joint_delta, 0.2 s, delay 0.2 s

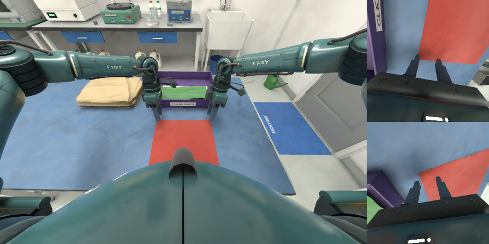R joints 102 26 -122 82 -57 69 -47, 476 -124 52, -24 15 -96, -97 0 24, 41. L joints 95 26 -110 81 -69 79 -39, 473 111 53, -24 -7 -97, -97 1 24, 40. Torso joints 345. Base. Head 0 52. Camera 105 0 466, 62 0 -78, 0 -100 0

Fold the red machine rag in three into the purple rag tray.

R592504462669440446641506 L553558492683452446625507 B500500500 E499500
